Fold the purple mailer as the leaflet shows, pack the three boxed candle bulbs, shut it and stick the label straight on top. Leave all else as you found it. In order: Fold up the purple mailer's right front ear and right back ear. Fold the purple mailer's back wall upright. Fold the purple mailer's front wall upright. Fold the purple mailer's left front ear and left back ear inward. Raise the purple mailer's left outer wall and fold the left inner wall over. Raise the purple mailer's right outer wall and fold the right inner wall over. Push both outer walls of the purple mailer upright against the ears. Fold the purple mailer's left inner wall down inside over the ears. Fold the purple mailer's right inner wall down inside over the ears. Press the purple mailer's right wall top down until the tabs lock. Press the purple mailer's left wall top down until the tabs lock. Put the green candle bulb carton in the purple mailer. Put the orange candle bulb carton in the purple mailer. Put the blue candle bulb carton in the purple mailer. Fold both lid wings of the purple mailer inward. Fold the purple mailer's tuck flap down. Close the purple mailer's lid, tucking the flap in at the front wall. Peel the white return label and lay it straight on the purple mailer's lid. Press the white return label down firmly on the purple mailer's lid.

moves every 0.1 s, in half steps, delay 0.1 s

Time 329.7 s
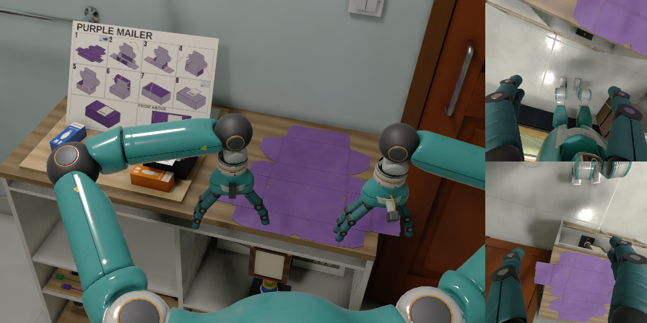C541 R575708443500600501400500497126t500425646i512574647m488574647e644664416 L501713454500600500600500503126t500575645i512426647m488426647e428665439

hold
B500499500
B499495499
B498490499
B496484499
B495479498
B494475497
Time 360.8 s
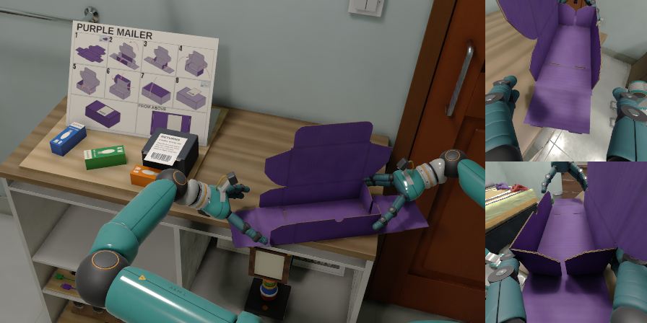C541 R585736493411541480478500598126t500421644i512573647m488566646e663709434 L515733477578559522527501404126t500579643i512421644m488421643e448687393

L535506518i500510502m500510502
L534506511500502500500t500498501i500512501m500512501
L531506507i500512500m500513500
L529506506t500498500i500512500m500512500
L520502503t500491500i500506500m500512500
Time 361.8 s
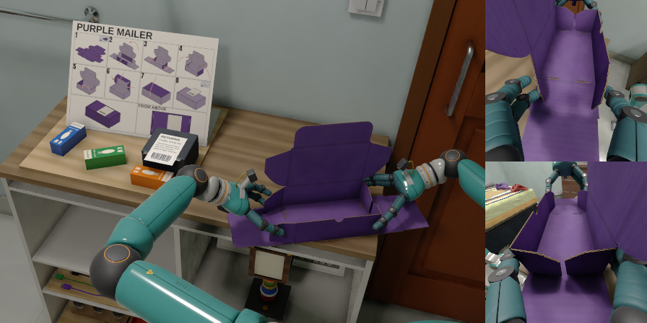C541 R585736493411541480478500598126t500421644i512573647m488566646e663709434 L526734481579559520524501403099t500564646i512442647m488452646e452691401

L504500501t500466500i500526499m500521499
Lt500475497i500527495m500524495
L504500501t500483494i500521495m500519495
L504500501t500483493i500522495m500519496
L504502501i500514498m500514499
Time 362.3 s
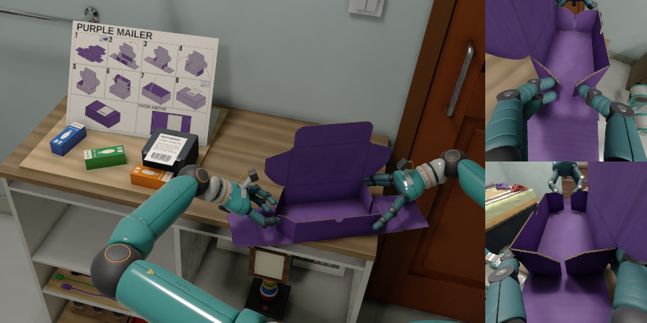C541 R585736493411541480479500598126t500421644i512573647m488566646e663709434 L527734481579559520524501403030t500526644i512478643m488480643e452692401

L504502501t500499500i500504502m500504502
L504502501t500510503i500486504m500484504
L504500501t500513504i500483504
L504500501t500510502i500485502m500484502
L504500501
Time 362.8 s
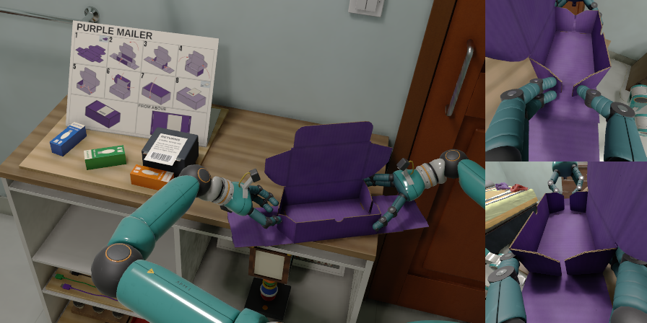C541 R585736493411540480479500598126t500421644i512573647m488566646e663709434 L528734481579559520524501403035t500527644i512475646m488475646e452692402

L506500502t500496500i500512500m500514500
L506500500t500495500
L508500500i500512500m500514500
L508500502t500505501i500491500m500488500
L510502503i500487500
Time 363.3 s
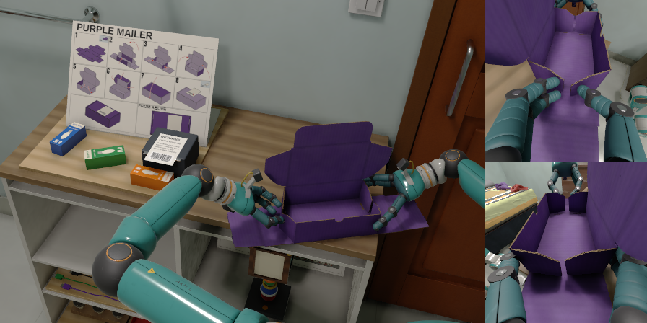C541 R585736493411541480479500598126t500421644i512573647m488566646e663709434 L529734481579559520524501403025t500526645i512482646m488485646e452692402

L510500503i500487500
L512500501t500504500
L512500501m500497500
L514500502i500498500
L516500502
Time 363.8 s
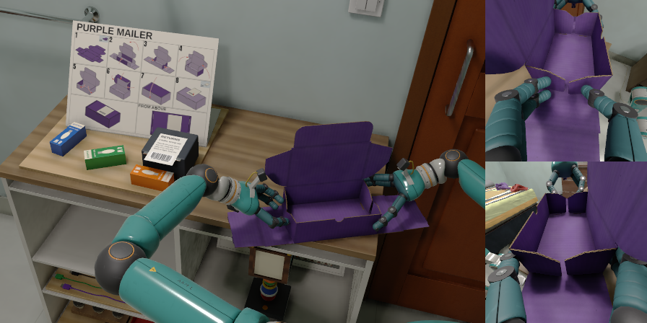C541 R585736493411541480478500598126t500421644i512573647m488566646e663709434 L532734482579559520524501403046t500532645i512469646m488469647e453692403

L516500502
L516500502m500499500
L524500503
L534500503
L534500505
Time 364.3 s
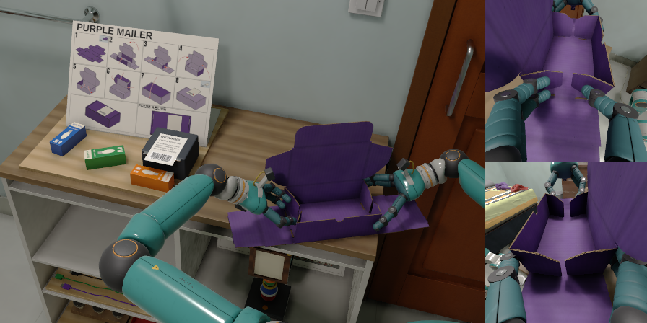C541 R585736493411541480478500598126t500421644i512573647m488566646e663709434 L537734482579559519524501403048t500533645i512468646m488468647e454693406

L528500505
L516502502
hold
hold
hold
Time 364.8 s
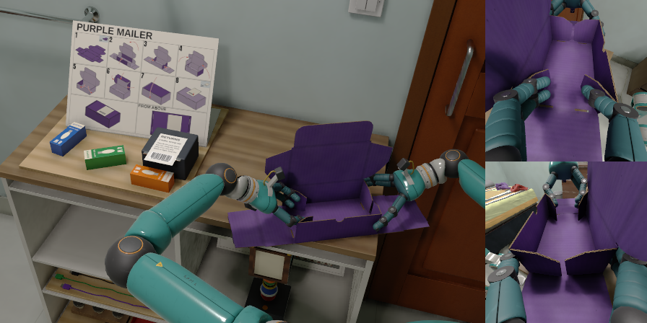C541 R585736493411541480478500598126t500421644i512573647m488566646e663709434 L542734483579559520524501403048t500533645i512468646m488468647e456694408

L508500500t500502500i500498500m500499500
L514500502t500506500i500494500m500495500e508494510
L518502503t500510500i500490500m500490500
L514500502t500511500i500489500m500490500
L492494498501504502500t500510500i500490500
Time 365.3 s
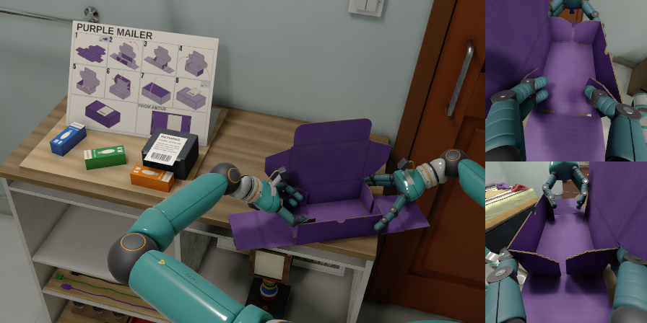C541 R585736493411541480478500598126t500419643i512575646m488566646e663709434 L544734484579559519524501403058t500538645i512463646m488462647e457694409

L472488496505510505500t500509500i500491500m500496500
L457486497507510506500i500491500m500497500
L455486496507510506500t500506500i500493500
L455486496507512506500i500495500
L459486497505512505500t500501500i500498500m500501500
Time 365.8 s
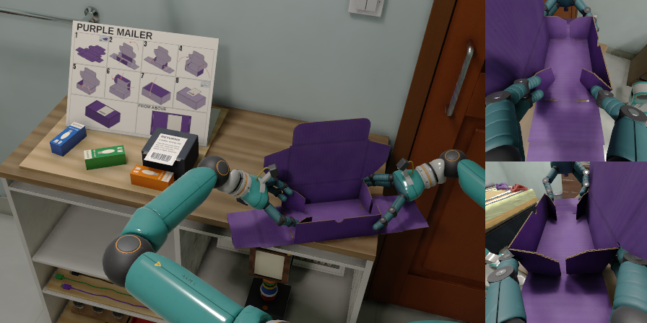C541 R585736493411540480478500598126t500420643i512575646m488566646e663709434 L536731482577561516515506401075t500547645i512454647m488457647e456692407

L476492497t500491500i500506500m500505500
L490498499t500482499i500513499m500512499
Lt500475497i500519498m500517498
Lt500503500i500499500m500496500
Lt500511501
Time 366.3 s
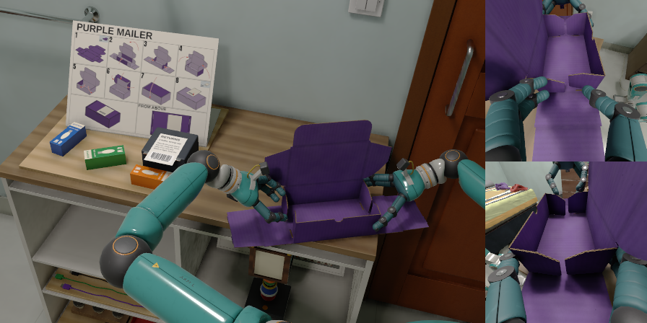C541 R585736493411540481479500598126t500421644i512574647m488566646e663709434 L531730482577562513511508401045t500530644i512467646m488469646e455691406

hold
hold
L486498498513510504500t500498500i500502500m500502500
L472496496525520509500t500488500i500511500m500511500
L464494494528524510500i500512500m500512500
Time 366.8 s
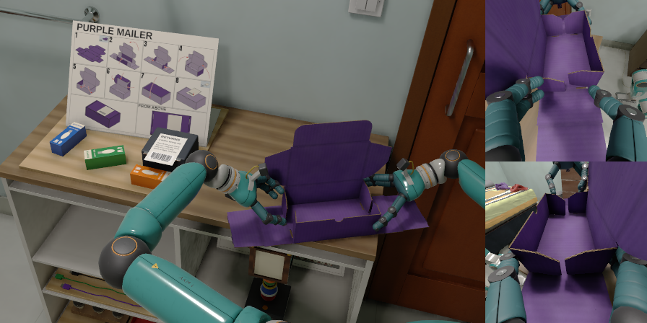C541 R585736493411540481479500598126t500421644i512574647m488566646e663709434 L529730482576563514506514401067t500543646i512459647m488458647e455691406

L465496492528526510500t500488500i500512500m500512500
L465496492528526510500t500488500i500512500m500512500
L466496495526524509500t500489500i500512500m500512500e492488485
L468498495527524507500t500492498i500506499m500506499
L469498493529524508500t500497500i500502500m500503500
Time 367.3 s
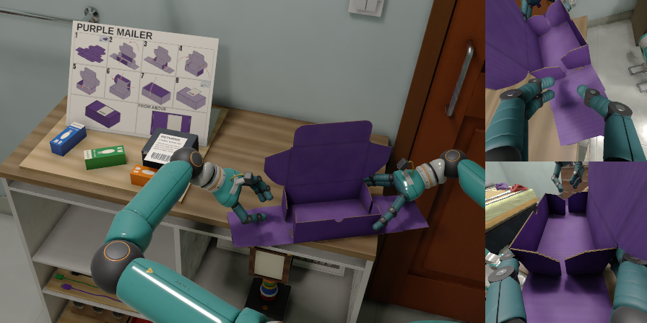C541 R585736493411540481479500598126t500421644i512574647m488566646e663709434 L520728480574566513482539410031t500524646i512477647m488476647e452690402

L471500492528524510500t500493498i500505499m500505499
L474500491528524510500t500484494i500513496m500513496
L475500491528524510500t500497499i500503499m500503499
L475500491528524510500t500504502i500499501m500499501
L477502494526524509500
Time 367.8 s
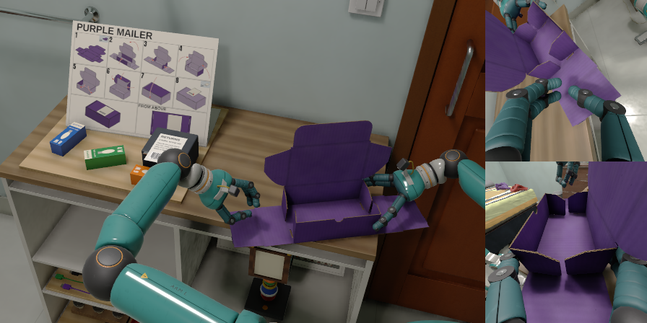C541 R585736493411540481479500598126t500421644i512574647m488566646e663709434 L512728478571569515459558430011t500513642i512485644m488485644e450688397

L477502494526524509500
L477504492528524510500
L477502492528524510500t500501500m500499500
L477502492528524510500
L477502492529526508500
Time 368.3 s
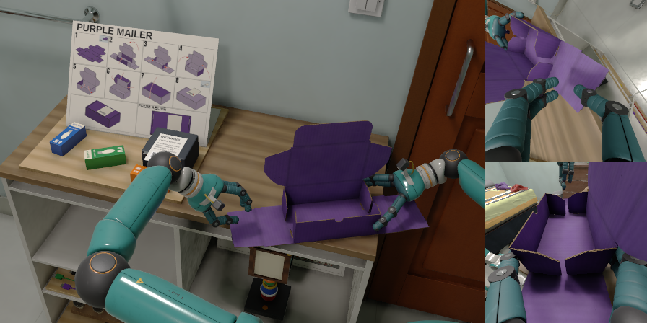C541 R585736493411540481479500598126t500421644i512574647m488566646e663709434 L506729476569571518441568458023t500521645i512481646m488480647e448687393

L475504491528526510500
L477504492528524510500
L477502492528524510500
L477502492525522509500
L487502494515514504500
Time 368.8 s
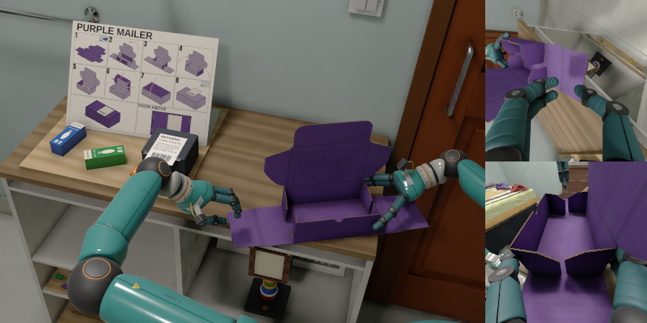C541 R585736493411540480479500598126t500421644i512574647m488566646e663709434 L500730473567571521429570492024t500521645i512481646m488480647e446685388

hold
hold
hold
L502528501501500496500
L502556499503502490500e499514502
L504570499502502486500
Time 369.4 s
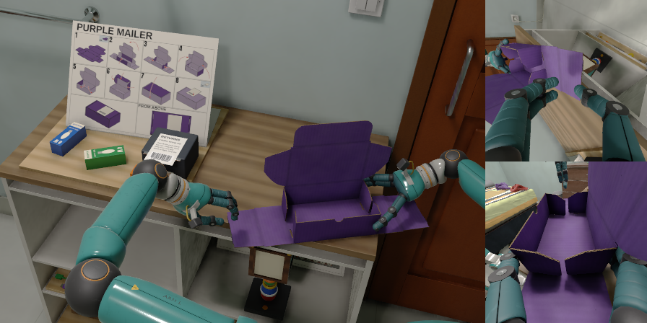C541 R585736493411540481479500598126t500421644i512574647m488566646e663709434 L499732473568570522428570498024t500521645i512481646m488480647e445685387

L508562500501502488500
L524542503500502492500
L538516506
L542492507
L534474505
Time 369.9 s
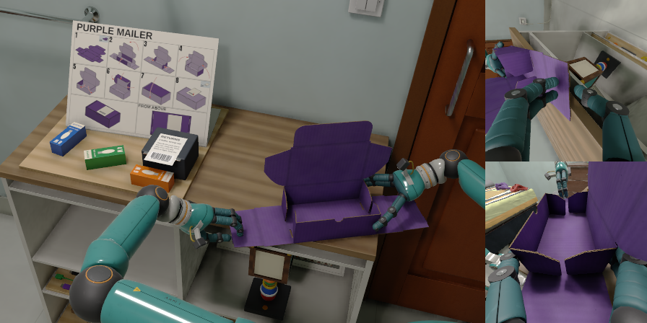C541 R585736493411541480479500598126t500421644i512574647m488566646e663709434 L504744473574564521435576500024t500521645i512481646m488480647e446692389

L522458504
L512450503
L509446505
L512446508
L517448513
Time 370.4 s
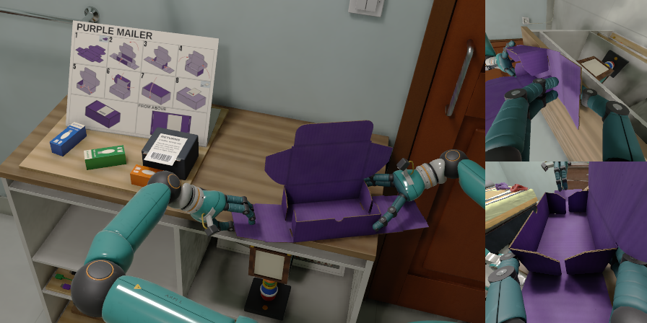C541 R585736493411540481479500598126t500421644i512574647m488566646e663709434 L510734475574564521435576500024t500521645i512481646m488480647e446689390

L524450519499500502500
L527452522e511494528
L531454523
L535458524501500502500
L541466524
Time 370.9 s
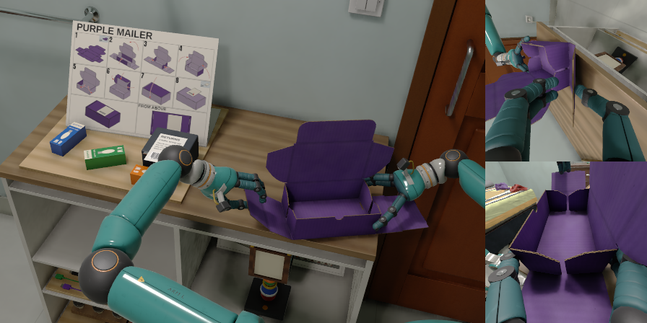C541 R585736493411540481479500598126t500421644i512574647m488566646e663709434 L516720479573565521434575500024t500521645i512481646m488480647e449687396

L543468524499498502500
L546470521
L552476516499500502500
L555484511t500499500
L559490510499500502500
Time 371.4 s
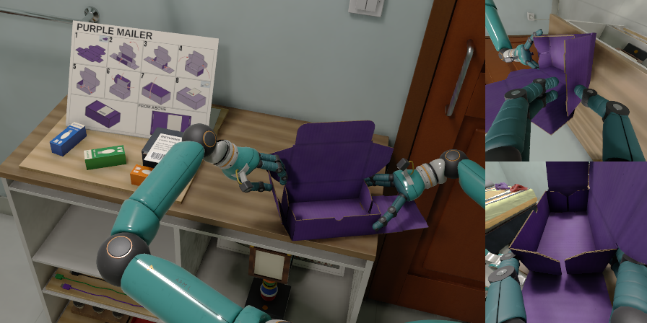C541 R585736493411541481479500598126t500421644i512574647m488566646e663709434 L528712485572566522432573499024t500521645i512481646m488480647e455688406

L561494511499500504500e528492535
L563504511e526498532
L561516511501498504500
L556536509
L547542509501500504500
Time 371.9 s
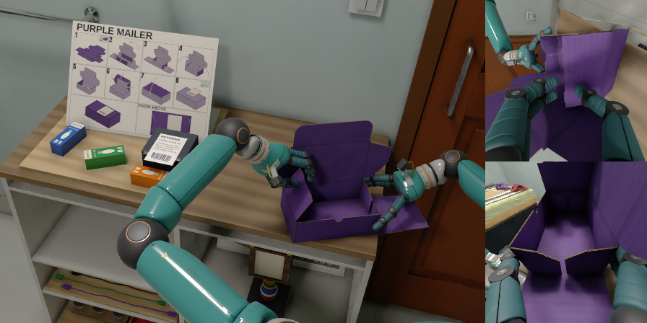C541 R585736493411540481479500598126t500421644i512574647m488566646e663710434 L544713488569569521430571499023t500521645i512481646m488480647e462689415

L532556505499500504500
L520552501499500504500
L508534500
Lt500501501
Lt500502501
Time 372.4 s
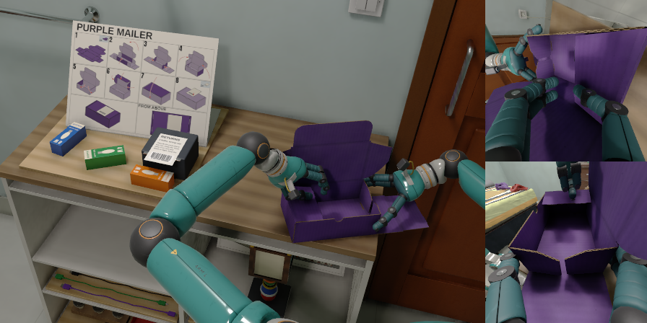C541 R585736493411541480479500598126t500421644i512574647m488566646e663710434 L552724489567571521427569498022t500520645i512481646m488480647e466694419

hold
hold
L477466502501500498500t500506500i500496500m500497500
L452432501501500496500t500507500e484470483
L426428496501500496500i500497500e470466467
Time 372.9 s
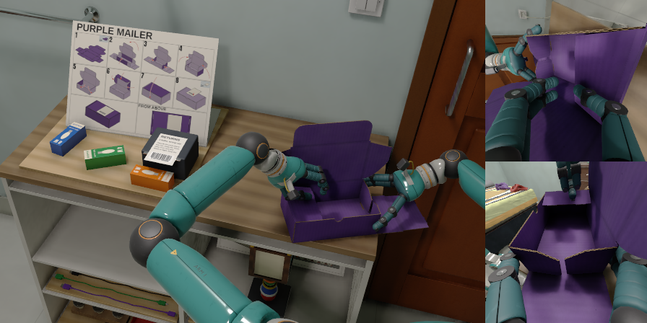C541 R585736493411540481479500598126t500421644i512574647m488566646e663710434 L550722489567571521428569498024t500521646i512480647m488480647e465693418

L412448488501502496500t500504500e464474459
L400476485500502494500
L397494484500502492500t500499500
L398524485500502492500t500498500
L409546485502502492500t500497500
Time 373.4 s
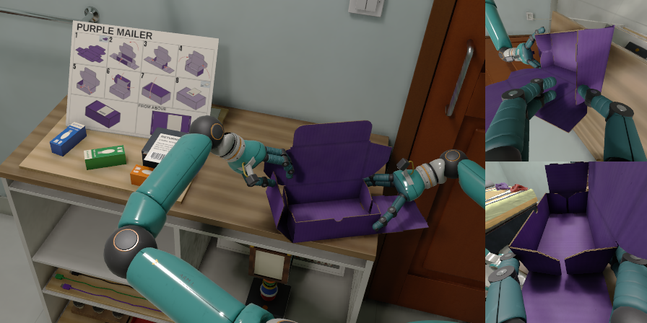C541 R585736493411540481479500598126t500421644i512574647m488566646e663709434 L527710486571567521431573499033t500527646i512477647m488477647e456688407

L442570490502500494500e479514469
L476582497e490518485
L514568502
L540542507499500504500
L558510510499500510500
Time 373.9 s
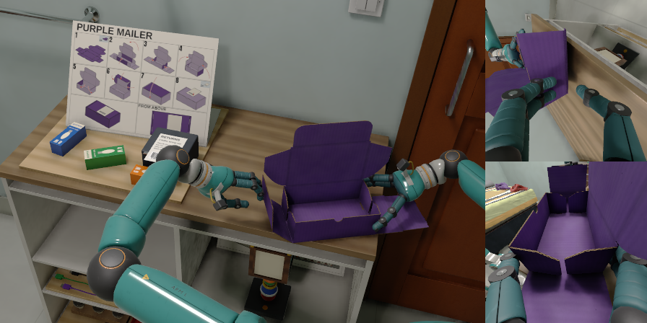C541 R585736493411541480479500598126t500421644i512574647m488566646e663710434 L515727484574564521435576500030t500524645i512477647m488477647e451692400

L566492510498498516500
L566482510497496520500
L564486507496496524500
L553496504498496531500
L537506500501494535500i500499500e533474538
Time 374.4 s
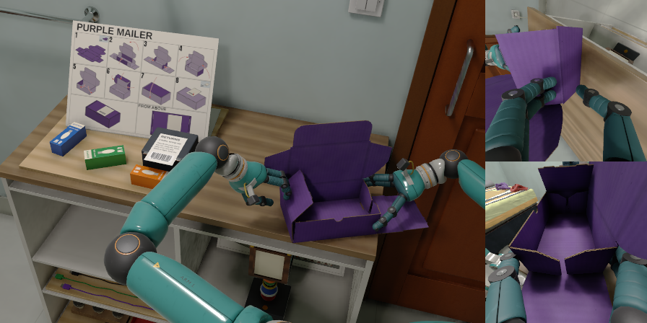C541 R585736493411541480479500598126t500421644i512574647m488566646e663709434 L531726487563574521424565498030t500524645i512478646m488477647e457691410

L524514496498494537500i500498501e529476531
L516516494496494536500e534478534
L512520495494494538500
L510518494494494538500
L508526492491494539500
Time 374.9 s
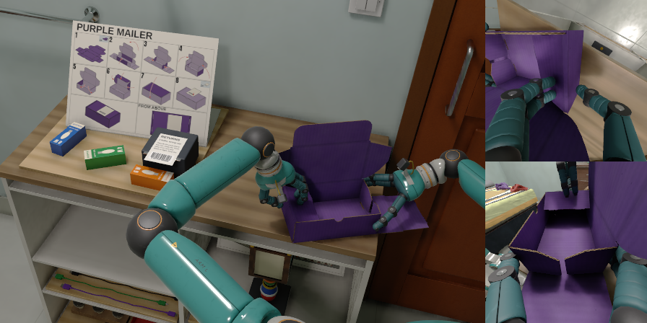C541 R585736493411540480479500598126t500421644i512574647m488566646e663709434 L537729486534591522407537492031t500524645i512476647m488477647e466686419

L508526494492494537500
L510528494493494533500i500502500
L509528496492496529500
L509528496493496525500
L507528496494496521500i500502499
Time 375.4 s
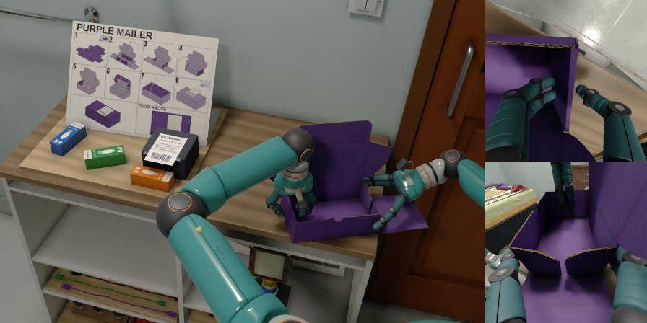C541 R585736493411540480479500598126t500421644i512574647m488566646e663709434 L538736484503599516401505485031t500524645i512476647m488477647e479684428

L505518497i500502499
L502506499499500504500
hold
Li500501500
Rt500503501m500495501 Lt500496500i500500501m500504500
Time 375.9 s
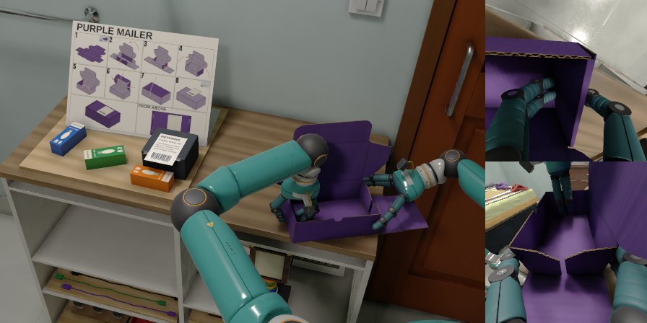C541 R585736493411540480479500598126t500421644i512574647m488566646e663709434 L539740484493599513401495484030t500524645i512477646m488477647e484685431

Rt500501500m500498500 L498500499t500495500m500505500
Rt500499500i500501500m500501500 Lt500495500m500505500
Rt500498499i500502499m500502500 L496502499t500495500m500500499
Rt500497498i500504498m500503500 L496502501t500499500i500502500m500501500
Rt500497497i500504497m500504500 L496500501t500489496i500511497m500510497
Rt500497498i500503498 L496500499t500479490i500520493m500520493
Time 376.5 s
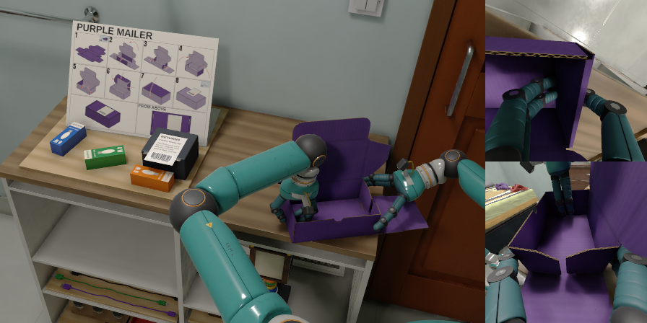C541 R585736493411540480479500598126t500419643i512576646m488569645e663709434 L539740484493599513401495484023t500518646i512477647m488479647e483685431

Ri500502498 L496500499t500471484i500525490m500525490
Lt500477487i500518492m500518492
L500498500t500479488i500516493m500517493
Lt500480489
Ri500499501
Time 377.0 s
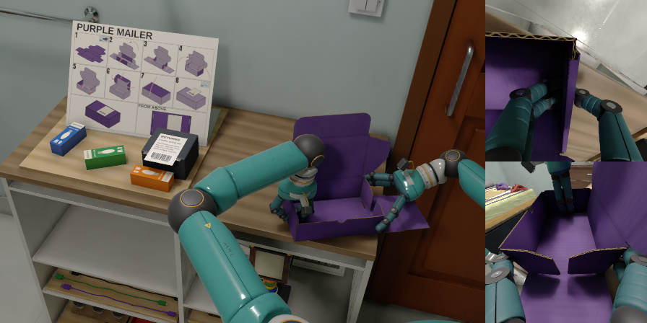C541 R585736493411540480479500598126t500414640i512581642m488572645e663709434 L538740484493599513401495484001t500508641i512490643m488490643e482685431

L500500500t500479489i500516493
Rt500502501i500498502
Lt500479488i500517492m500517492
Rt500502501i500497502
Rt500502501
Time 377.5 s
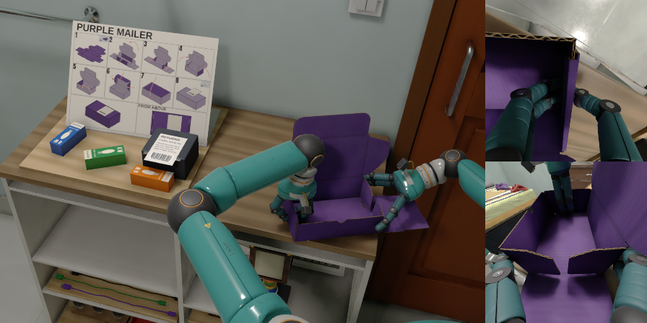C541 R585736493411540480479500598126t500415640i512581643m488572645e663709434 L538740484493599513401495484000t500508642i512490644m488490644e482685431

Rt500507503i500495502m500495502 L498500499502500499500t500484492i500514494m500514495
Rt500510505i500493503m500492503 L487496501510504492500t500494497i500505498m500505498
Rt500513506i500491504m500489503 L479492502520508487500t500501500i500499500m500499500
Rt500511505i500491503m500489503 L481492503527510485500t500502500i500498500m500498500
Rm500489502 L491494504528510483500t500504500i500497500m500497499
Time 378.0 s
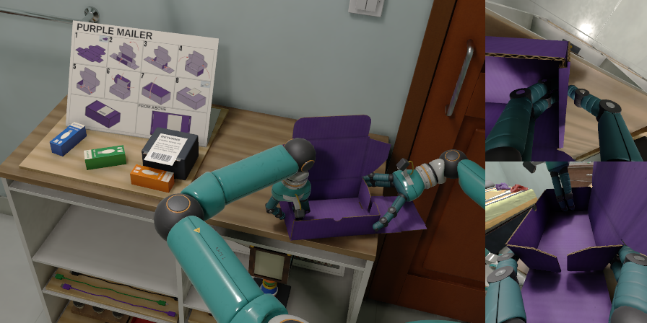C541 R585736493411540480478500598126t500423644i512575646m488568647e663709434 L535739484500597523401503488003t500509643i512488645m488488645e476685427

Rt500508503i500494502m500487502 L496492505528510483500t500505500i500497500m500497499
Rt500508503i500495502 L496492507528510483500t500510502i500491501m500491501e457496461
Rt500509504i500494503m500485502 L498494508528510483500t500511502i500489501m500489501
Rt500510504 L498494506528510483500t500509502i500488501m500492501
L498494506528510483500t500506501i500491501m500497501
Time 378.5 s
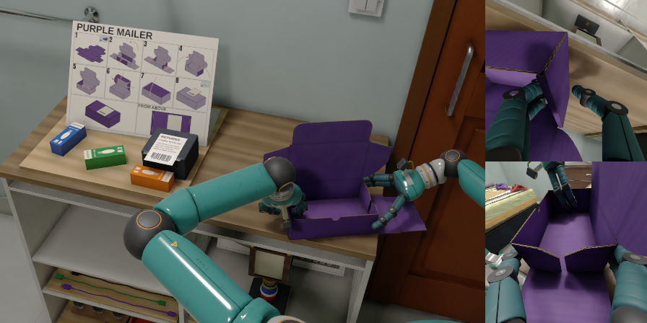C541 R585736493411540481479500598126t500424645i512568648m488566647e663709434 L535737486518587546402521500024t500519644i512478646m488478646e464686417

L498492508528512483500t500503501i500494501
L498494508528512483500
L499494510528510483500i500501500
L499494510526510482500t500501500i500505500
L500494508525510484500
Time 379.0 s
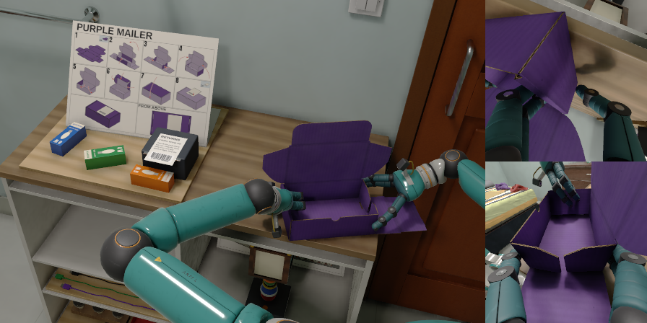C541 R585736493411540481479500598126t500423645i512568649m488566647e663709434 L535735489536568564407534516033t500524645i512471647m488477647e456687407

Rt500510504 Li500505500
L499500502505502497500i500504500
L500500500i500504499
hold
hold
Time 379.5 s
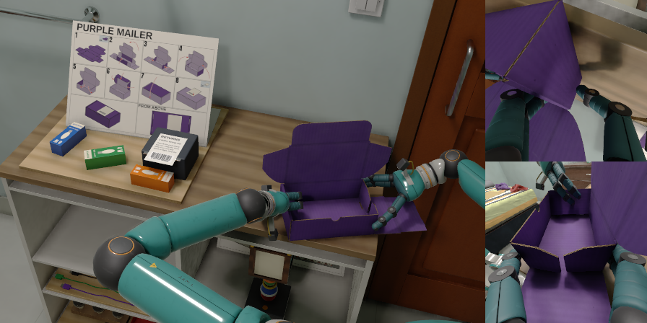C541 R585736493411540480479500598126t500423645i512568649m488565647e663709434 L535734490542560568410537523031t500524645i512475647m488477647e453689403

hold
hold
L500502500t500496500i500501500m500505500
Li500499500
L500504500t500496500m500505500
L500504500t500496500m500505500
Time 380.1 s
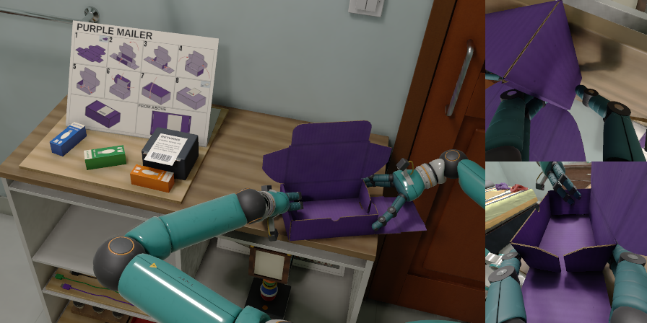C541 R585736493411540480479500598126t500423645i512568649m488565647e663709434 L535734490542560568410537523027t500522645i512476646m488480647e453689403

L500506500t500496500m500505500
Ri500496501m500485502 L500506500t500496500m500502500
L498510499t500496500m500499500
L498514499t500496500
L500516500t500496500
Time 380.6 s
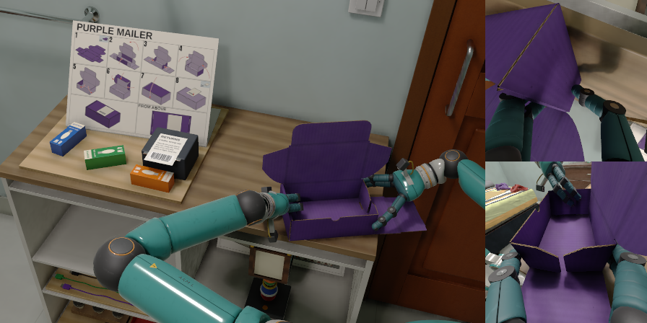C541 R585736493411540480479500598126t500423645i512567649m488565647e663709434 L535735490542560568410537523021t500516645i512475646m488482647e453690403

L500516500t500498500
L500516500t500496498i500504499m500507498
L500518500t500491496i500509498m500512496
L500520500t500487494i500513497m500515495
L500522500m500511496
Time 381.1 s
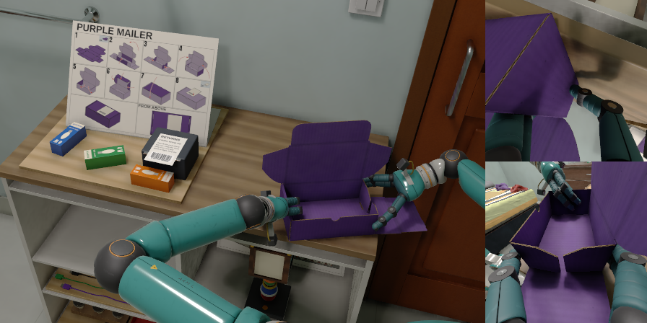C541 R585736493411540480479500598126t500423645i512567649m488565647e663709434 L535738490542560568410538523017t500513645i512476646m488483646e453691403

L500522500i500509498m500506498
L498522499m500506498
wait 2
L498524499
L498526499
L498530499
L498532499
hold
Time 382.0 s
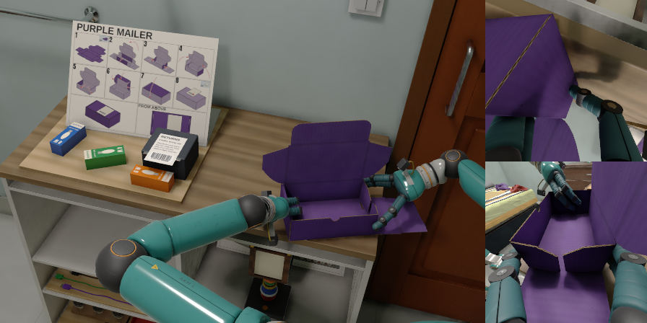C541 R585736493411540481479500598126t500423645i512567649m488565647e663709434 L535738490541561568410538521010t500512644i512481644m488488645e453691404

hold
R495504503t500505502i500498501m500493501 L491518502496502505500t500494498i500503500m500503499
R491506502t500501500i500500501m500500501 L487504503489500509500t500501500i500501500m500501500
R502504501t500499499i500502500m500502500 L491488504487498511500t500502500i500498500m500499500
R515498500t500497498i500503499m500503500 L500474500484496512500t500504500i500497500m500498499
R527494501501500498500t500496498i500503498m500503500 L510478494479492515500t500505500i500495500m500497499
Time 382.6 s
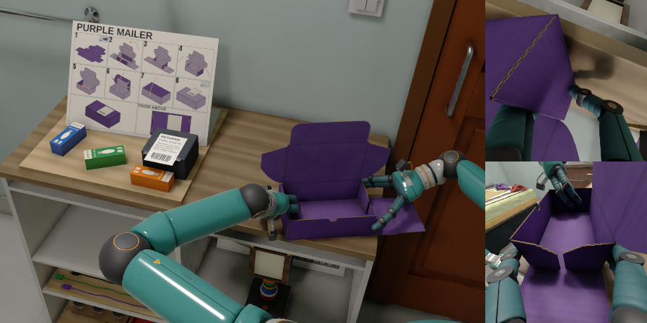C541 R585736493411541480479500598126t500421644i512569649m488567647e663709434 L534737490536570562407533516013t500513644i512481644m488486646e455689406

R531496502501502496500t500493496i500509496m500512498 L515492492476490518500t500512501i500490501m500490500
R539498502503506490500t500496497i500510495m500514495 L514504494475488522500t500519501i500487502m500484501e543486549
R546498498502512484500t500498499i500509496 L514506495475486522500t500519501i500490502m500483501
R551496497503514482500t500501500i500506497 L514506495473486522500t500510500i500493501m500491500
R546496498503512482500i500504498 L514508494474488520500t500502500m500498500
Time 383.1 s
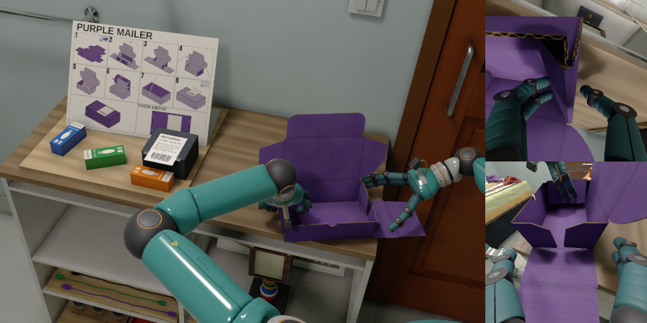C541 R595736493414548487485500599126t500416640i512579644m488580643e671707432 L536737488515587547401517500047t500533645i512467646m488469646e464685417

R527498499501508488500 L512512495478488519500t500498500
L509518496483490518500
L506522500486494513500
L504522501492496508500t500499500i500502500
R500500500 L502516501i500504500
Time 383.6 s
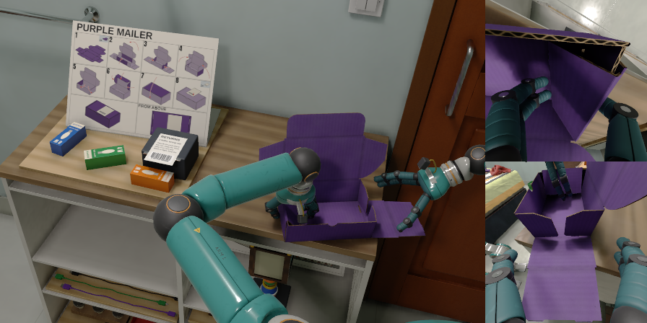C541 R600735493417555491490500599126t500417640i512582643m488582642e678704429 L539741487499595532401502490048t500532645i512465646m488469646e476685427

hold
Lt500495499m500504499
Lt500487497i500508499m500509498
R501500502502498501500t500505503i500494503m500497502 Lt500481495i500513498m500514497
R508498502506494500500t500513505i500486504m500490505 Lm500511498
